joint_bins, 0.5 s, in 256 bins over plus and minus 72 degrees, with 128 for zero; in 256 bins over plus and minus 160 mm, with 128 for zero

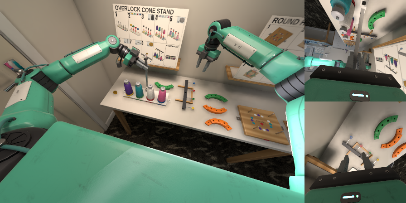R joints 90 20 -84 64 -92 95 83, 738 -129 190, -1 1 -100, -64 -77 0, 42. L joints 68 56 -65 95 130 -64 -63, 609 192 220, 0 -87 -49, 100 0 -1, 11. Torso joints 565. Base. Camera 126 22 586, 56 16 -81, 27 -96 0

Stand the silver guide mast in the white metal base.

128 128 128 128 128 128 128 97 126 128 128 128 128 129 126 0 128 128 128 128
